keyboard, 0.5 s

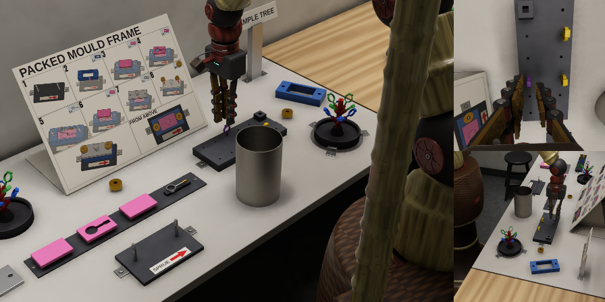R -7 856 1324, 1 100 0, 67 0 -75, 18. Camera 1739, 0 59 81, 100 1 0

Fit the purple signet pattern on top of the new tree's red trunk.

> d2 f1 w1
